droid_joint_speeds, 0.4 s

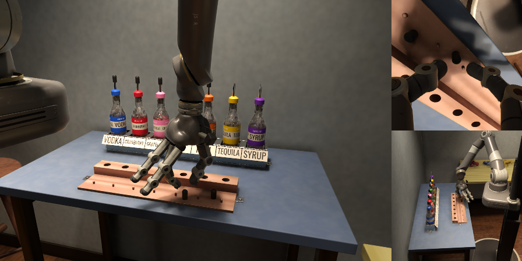R joints 69 52 45 129 -81 42 -131, 394 -176 65, -6 4 -100, -87 49 7, 26, tips 0 -25 176, 30 119 162, 0 24 178, -30 123 158. Torso joints 875. Camera -139 -516 406, 82 48 -31, 51 -86 1

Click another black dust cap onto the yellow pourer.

[-0.03, 0.09, -0.06, -0.02, -0.13, -0.02, 0.10, 0.83, 0.000, 0.000, 0.000, 0.000, 0.007, -0.006, 0.000, 0.000, 0.000, 0.000, 0.000, 0.000, 0.003]
